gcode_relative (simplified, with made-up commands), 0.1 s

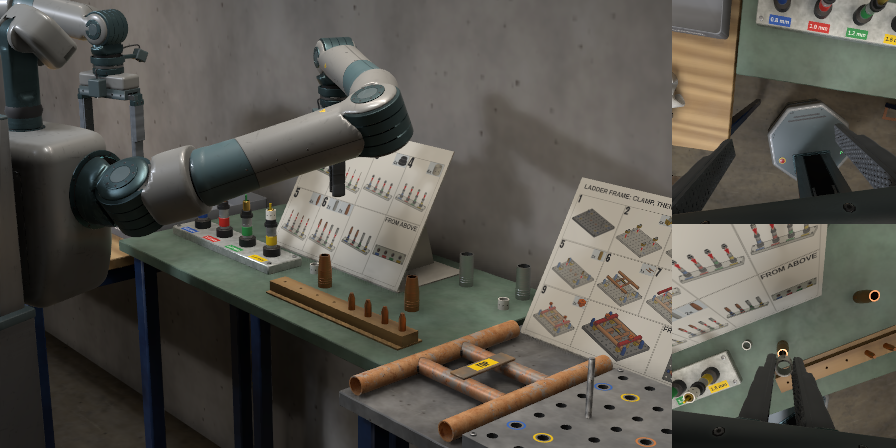R 508 -362 203, 0 -1 -100, -73 -68 1, 21. L 384 119 241, 0 0 -100, 0 -100 0, 128. Base. Camera -1234 -1517 757, 80 53 -29, 55 -83 -1

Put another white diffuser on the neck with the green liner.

T1 G91 G1 X5.3 Y23.3 Z-2.4 A-0.2 B-0.1 C1.0 S16.3
